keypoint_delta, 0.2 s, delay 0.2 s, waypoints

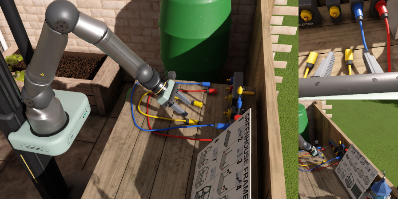R 84 806 855, 72 66 -22, -29 0 -96, 58. Base. Camera 1754, -5 66 75, 100 8 0

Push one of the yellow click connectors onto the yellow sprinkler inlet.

R505510500495500483505500517 B500499500
